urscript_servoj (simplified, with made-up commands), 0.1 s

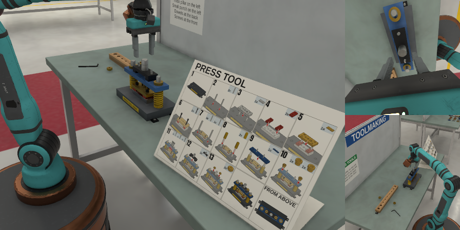R joints 57 -14 102 0 92 -124, 307 -374 1072, 0 0 -100, -92 39 0, 52. Base. Camera -568 -1053 1418, 74 47 -48, 54 -84 3
servoj([0.9908, -0.2442, 1.7725, 0.0038, 1.6127, -2.1657])
rq_move(135)
set_base([0.000, 0.000, 0.0000])

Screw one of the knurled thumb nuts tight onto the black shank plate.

servoj([0.8966, -0.2795, 1.8064, 0.0033, 1.6152, -2.1729])
set_base([0.000, 0.000, -0.0004])
